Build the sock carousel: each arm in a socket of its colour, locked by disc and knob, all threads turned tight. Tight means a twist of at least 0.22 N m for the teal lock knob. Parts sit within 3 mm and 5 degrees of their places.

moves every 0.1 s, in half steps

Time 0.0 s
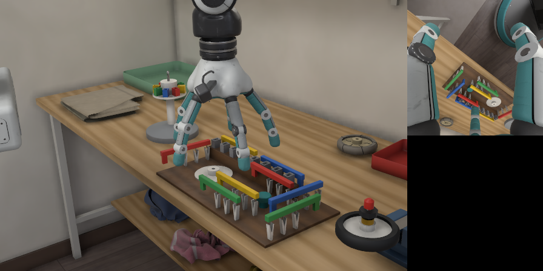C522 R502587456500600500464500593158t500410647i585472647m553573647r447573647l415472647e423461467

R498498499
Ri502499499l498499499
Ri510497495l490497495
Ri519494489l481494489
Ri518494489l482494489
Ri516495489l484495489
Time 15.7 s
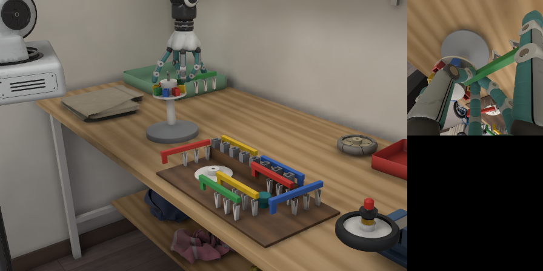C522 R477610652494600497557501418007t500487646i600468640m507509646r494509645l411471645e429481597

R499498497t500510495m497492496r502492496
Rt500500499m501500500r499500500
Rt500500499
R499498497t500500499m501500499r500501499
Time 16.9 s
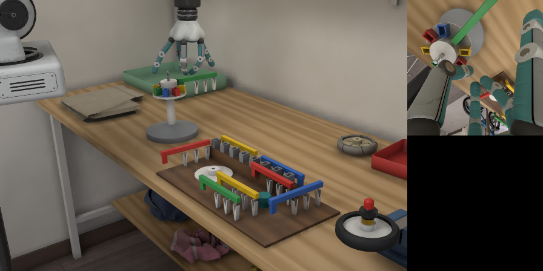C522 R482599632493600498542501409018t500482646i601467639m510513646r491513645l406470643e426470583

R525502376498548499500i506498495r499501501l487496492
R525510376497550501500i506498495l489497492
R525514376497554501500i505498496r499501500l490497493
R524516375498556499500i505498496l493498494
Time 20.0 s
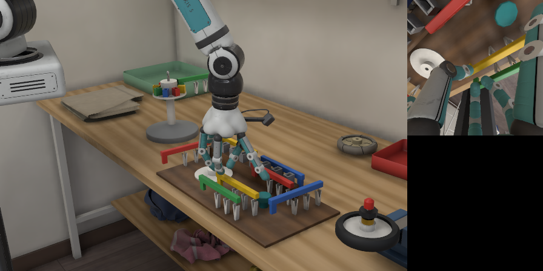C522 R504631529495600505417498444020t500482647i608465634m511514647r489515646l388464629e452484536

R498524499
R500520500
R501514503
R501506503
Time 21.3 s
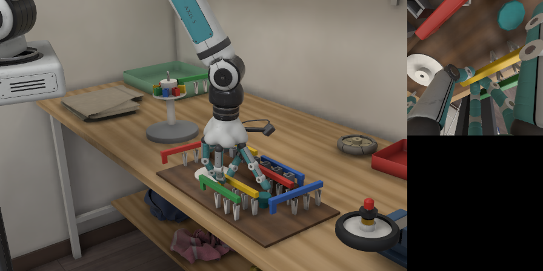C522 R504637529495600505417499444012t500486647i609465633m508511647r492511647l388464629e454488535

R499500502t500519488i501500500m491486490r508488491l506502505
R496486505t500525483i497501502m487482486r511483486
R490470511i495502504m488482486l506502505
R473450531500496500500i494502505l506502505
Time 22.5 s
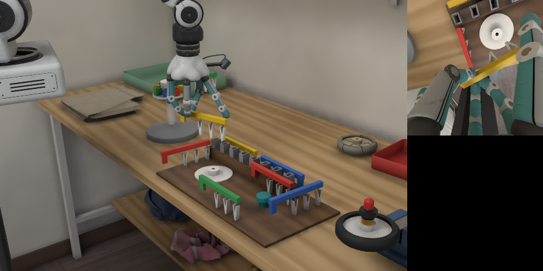C522 R483609575495600503440499420008t500488646i597469642m506510646r493510645l409470644e429464558

R471462623501470503500
R477464625504470501500
R482468627504470501500
R488472629502470501500
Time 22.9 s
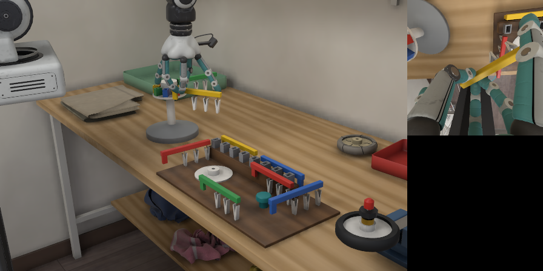C522 R478602602494600502460499408008t500488646i597469642m506510646r493510645l410471645e423463568

R494476630502472501500i499500500m491481486r508483488l501500501
R502480631502474501500
R508486626504478501500
R512496611504484501500i497501501
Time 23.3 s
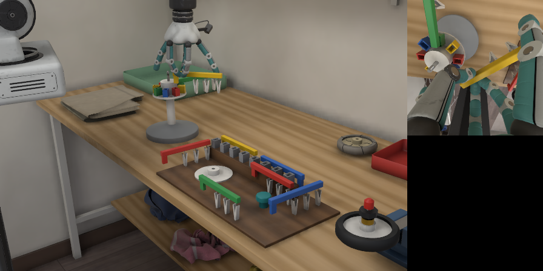C522 R478599631493600501477500403008t500488646i595469642m506510646r493510645l410471645e424467580

R515506591503488499500
R511516556i496502502m492480487
R505520523i496501502r508483488
R501512504
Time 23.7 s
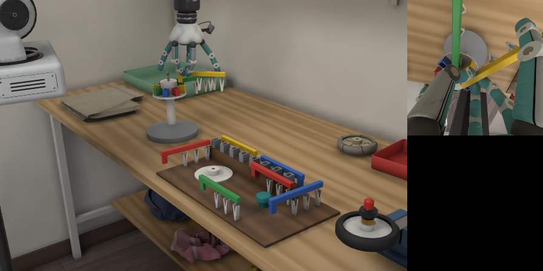C522 R480602642493600501481500402008t500488646i591470644m507510646r493510645l411471645e427473588

hold
hold
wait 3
R499498496
R500498494
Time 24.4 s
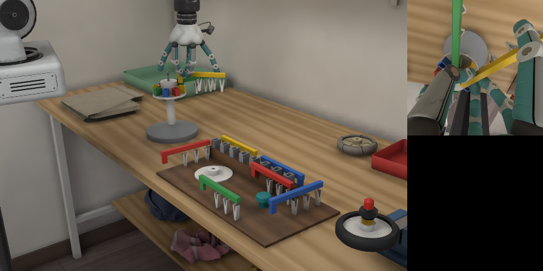C522 R480602642493600502481500402008t500488646i589471645m507510646r493510645l411471645e427473588

hold
Rm492479486r507482488
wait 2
R499500497501500498500
R499504497500498494500
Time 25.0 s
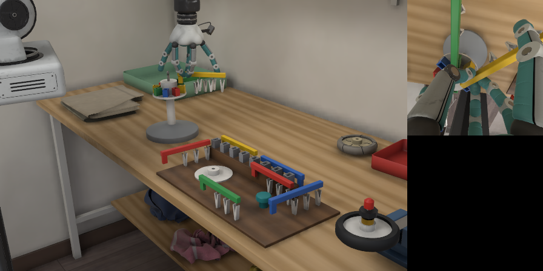C522 R481603641494600502481501402008t500488646i589471645m507510646r493510645l411471645e427473588

R499506497500498494500
R498508499
R499510497
R499510497
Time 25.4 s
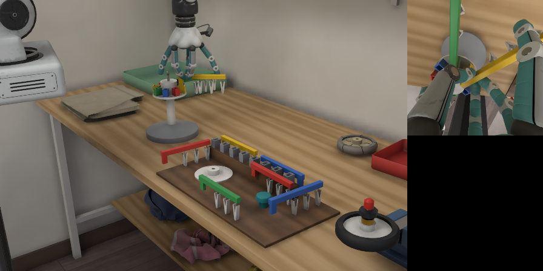C522 R481605641497600502482501402008t500488646i589471645m507510646r493510645l411471645e427474589

R499508497m493479486r506482488
R499508497
R499508497
R499510497
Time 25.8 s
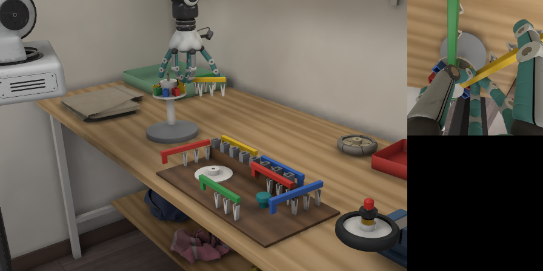C522 R481607641497600502482501402008t500488646i589471645m507510646r493510645l411471645e428475589

R499510497
R499510497
R499508497
hold
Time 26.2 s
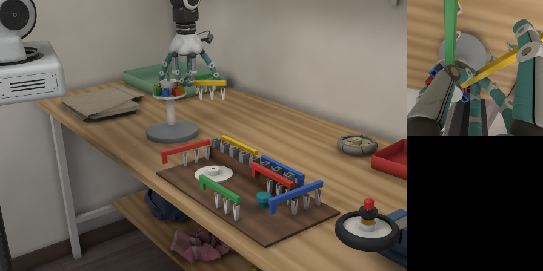C522 R481610641497600502482501402008t500488646i589471645m507510646r493510645l411471645e429476590

hold
Rt500517489m494486491r505488492
R499500497t500505497m499495498r501496498
Rt500499500m501500500r500501500
Rm500501500
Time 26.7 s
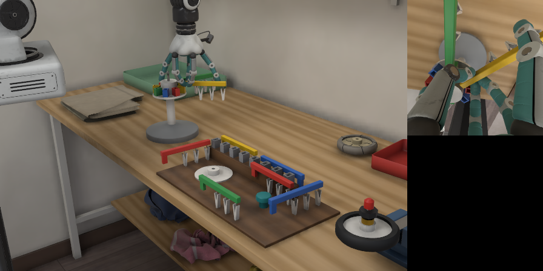C522 R481610641497600502482501402010t500487647i589471645m507510647r493511646l411471645e429476590

Rm501501500r499501500
Rt500500499
R499500497t500497499m502502499r497502499
Rm502502499r497502499
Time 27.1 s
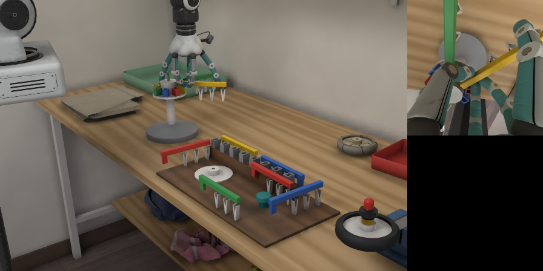C522 R481610641497600502482501402014t500485646i589471645m509512646r492512645l411471645e429476590

Rt500497500
Ri507498497m502502500r499501501l493498496
Ri513496492m501501501l487496492
R499496497i518495488l487496492
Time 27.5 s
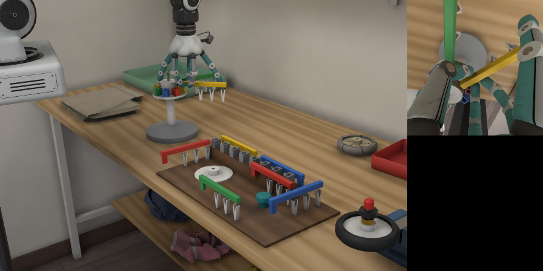C522 R481610641497600502482501402019t500482646i597468641m510514646r490514646l403468641e429476590

Ri515495489r500500501l487496491
R499496497i511497492l488496491
R499492497i507498495l490497492
R499480497r500501500
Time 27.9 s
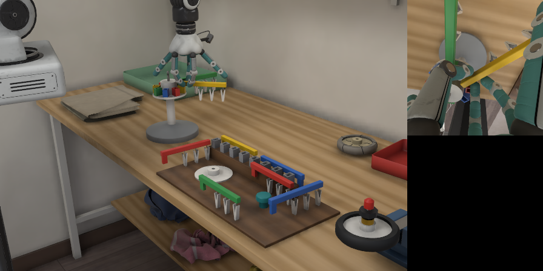C522 R481609641497600502482501402019t500482646i612464630m511514647r490514646l390464631e429476590

R499468491i501499498l497499497
R500460475500494500500i502499498
R501460452500482500500
R504474417501462498500
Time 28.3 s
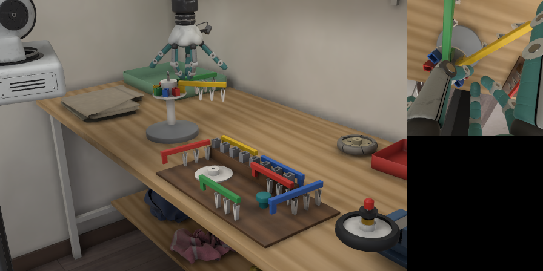C522 R481602634497600502492501400020t500482646i612463630m510514647r490515646l388463629e426471585

R506490391501442498500
R512502380501428498500
R515508381499420497500
R517512388499418497500
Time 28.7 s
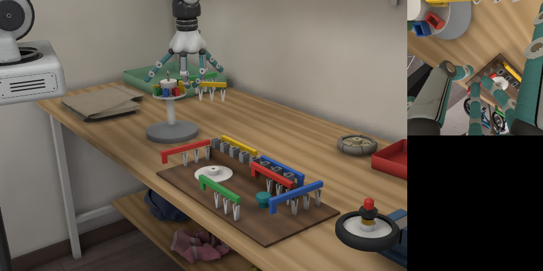C522 R484603609498600500545501411020t500482646i613463629m510514647r490515646l388463629e425466574

R519514397501418498500
R519516403501418498500
R519516407501420498500
R522516413501420498500
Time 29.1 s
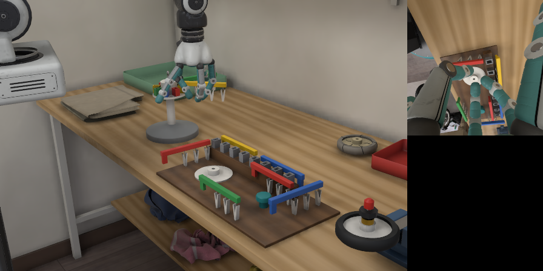C522 R488606588499600501588501453020t500482646i613463629m510514647r490515646l388463629e428465566

R523516415501420498500
R523516417501420498500
R525514418501420498500
R528514421501420498500
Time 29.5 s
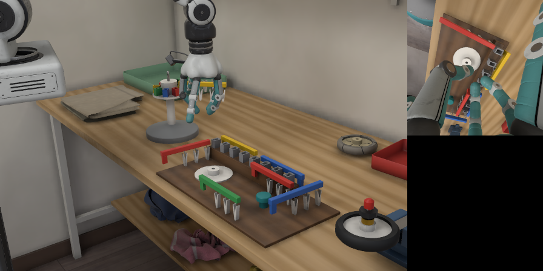C522 R494610570499600502599500511020t500482646i613463629m510514647r490515646l388463629e432466558

R528516421502420501500
R528518419502420501500
R533518418500418500500
R535518417500416500500
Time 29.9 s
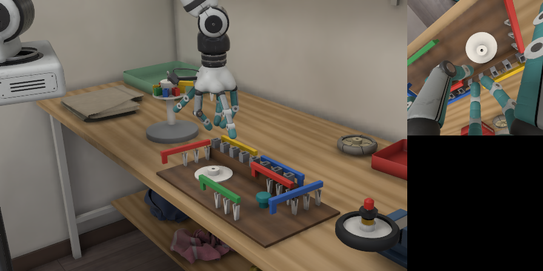C522 R501614553497600502575501566020t500482646i613463629m510514647r490515646l388463629e439471551

R535518417502416501500
R538518414502418501500
R543520413500416500500
R548522410499416502500
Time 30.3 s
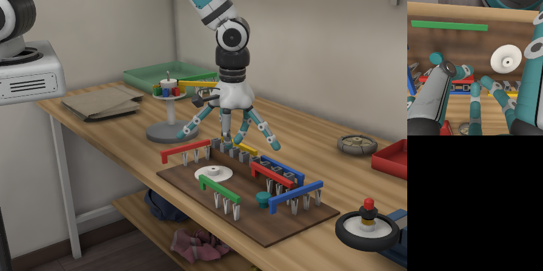C522 R510619534495600502521500598020t500482646i613463629m510514647r490515646l388463629e447478542

R551522407499418502500
R557524401500420500500
R564524399498422499500
R564524405498436499500
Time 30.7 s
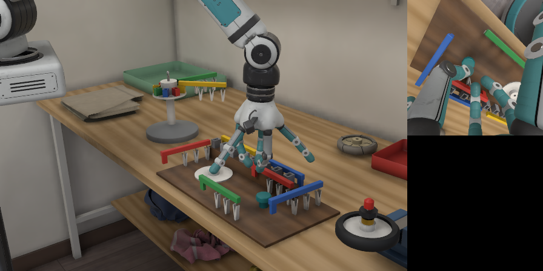C522 R524624512494600498463499593020t500482646i613463629m510514647r490515646l388463629e455490532

R560524418498452499500
R544520441498470499500
R528514465
R513508485
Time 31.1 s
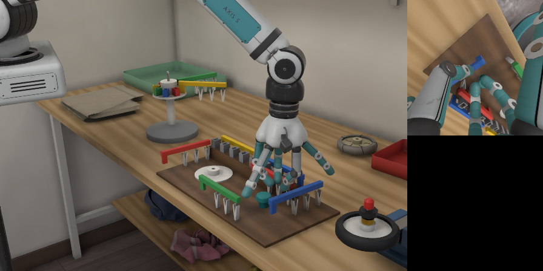C522 R533629500494600497447500585020t500482646i613463629m510514647r490515646l388463629e460502525

hold
R497498501
hold
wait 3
R497498503
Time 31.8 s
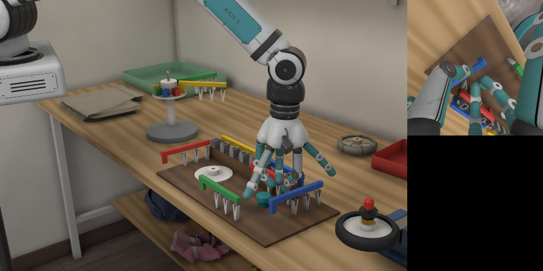C522 R533629500494600496447500585020t500482646i613463629m510514647r490515646l388463629e461502525

hold
R497498503
hold
hold
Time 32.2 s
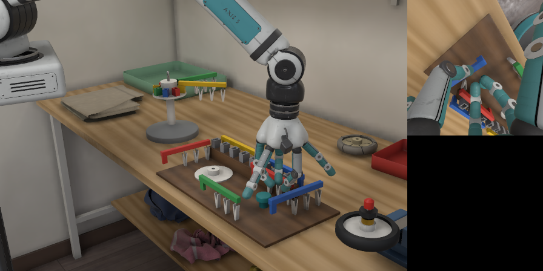C522 R533629501494600496447500585020t500482646i613463629m510514647r490515646l388463629e461502526

R498508499
R498518499
R498524499
R499522502
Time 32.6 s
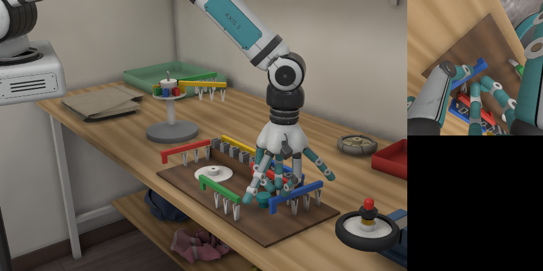C522 R533633501494600496447500585020t500482646i613463629m510514647r490515646l388463629e462504525

R497518501
R497512501
R498506499
hold
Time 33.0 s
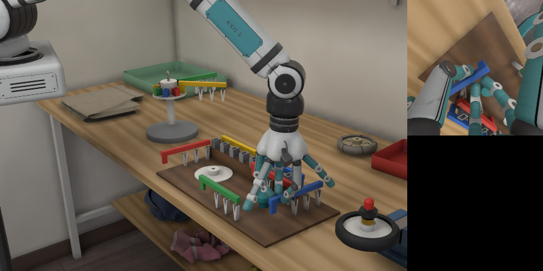C522 R533636501494600496447500585020t500482646i613463629m510514647r490515646l388463629e463507525

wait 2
Rt500503500m498497500r501497500
R497500501t500504500m497496500r502496500
Rt500504500m497496500
Rt500504500m497495499r503496500
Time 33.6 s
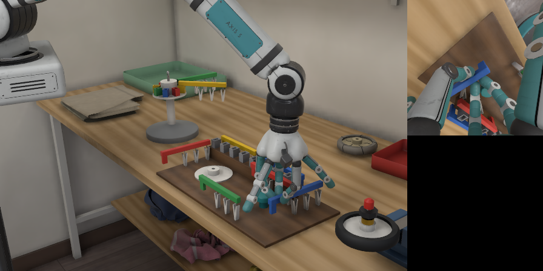C522 R533637501494600496447500585013t500485646i613463629m509512647r491512647l388463629e463507525

R498500499t500499500m499499499r503496500
Rt500499500r502498500
R497502501t500509494i498501502m495493495r504494495l502501502
R499498502t500520488i496502504m490486490r508488490l505502504
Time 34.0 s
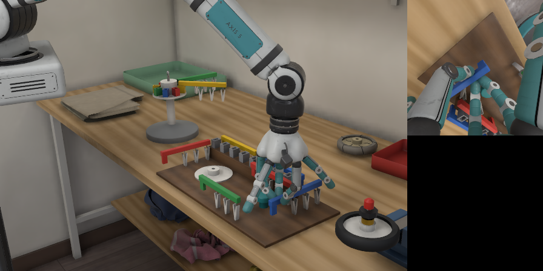C522 R533637501494600496447500585011t500485646i613463629m508510646r493510647l388464629e463507525

R499484502t500525483i493502506m487482486r511484486l506502505
R497466501t500523485i493502506l506502505
R494434506i494502505l506502505
R491408516i494502505m489482487r510484488l506502505
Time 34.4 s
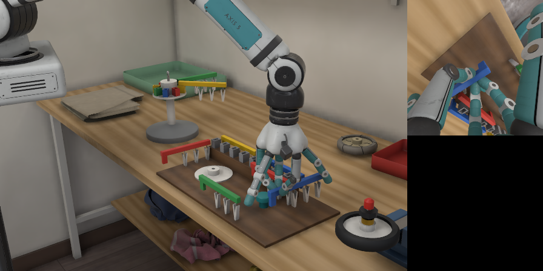C522 R533630501494600496447500585007t500488645i606466635m506510645r494510645l395466635e461502526

R482396543500496500500i494502505l506502504
R471400570500492500500i494502504m490482487l506502504
R462410591500490500500i497501502l507502504
R457424600501488503500i498500501l507502504
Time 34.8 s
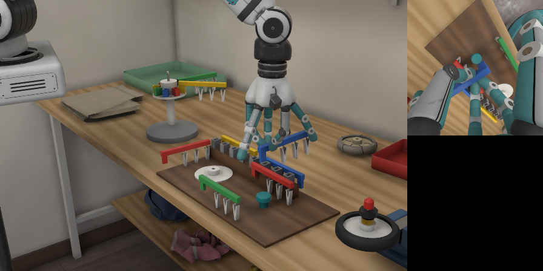C522 R527609515495600496443501582007t500488645i599468640m506509646r493510645l402468640e451484534

R455436607501486503500i497501502l507502504
R454444611502484501500l506502503
R450450614500482500500l505502503
R450456614500482500500
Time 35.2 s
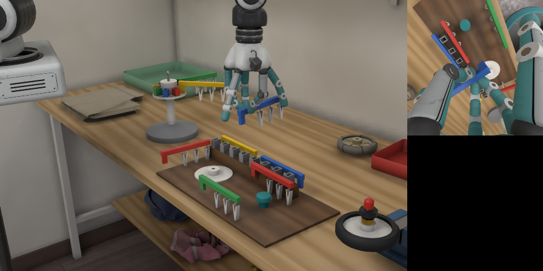C522 R518596539495600495434501575007t500488645i596469642m506509646r493510645l409470644e440471546

R452462617501480503500
R452466617501480503500
R451468619502478501500m491481486r509484488
R449472618502478501500
